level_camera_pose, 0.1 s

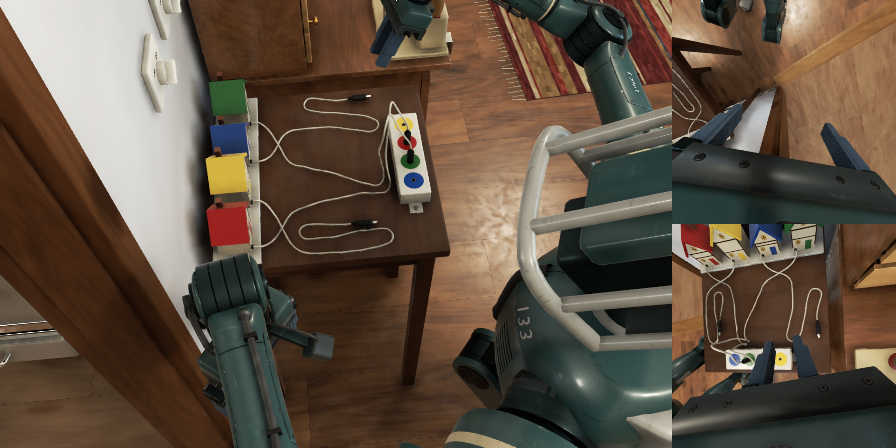R 42 827 873, -42 89 -17, -24 7 97, 26. L -124 763 279, 0 100 0, -52 0 -85, 110. Base. Camera 1769, -4 84 53, 100 4 0
R511707468458589483476507597026 L469691320500600500448500415110 B500500500

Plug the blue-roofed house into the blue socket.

R505710477471595488480506598026
